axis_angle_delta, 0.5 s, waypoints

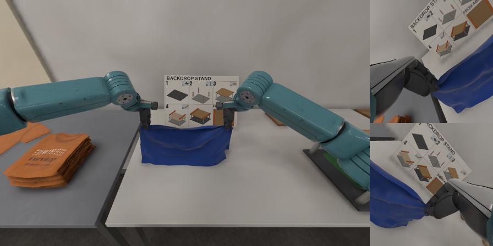R 640 -168 172, 0 0 -100, 100 -1 0, 0, tips 13 35 124, 17 49 125, 5 50 125. L 642 153 172, 0 0 -100, -100 1 0, 0, tips 15 -34 124, 21 -48 125, 5 -48 125. Base. Head 0 36. Camera 185 0 507, 81 0 -58, 0 -100 0

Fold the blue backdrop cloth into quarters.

right position: 1.8 -0.2 1.9; rotation: -0.01 0.31 -0.95 1.3; thumb: 0.4 2.1 -0.7; index: 0.2 -1.3 -0.6; middle: 0.0 -0.6 -0.3
left position: 1.8 0.2 1.9; rotation: 0.48 -0.26 -0.84 0.5; gripper: 0.0; thumb: 0.2 -1.9 -0.6; index: -0.1 1.3 -0.6; middle: 0.0 0.5 -0.3
base: 0.0 0.0 0.0
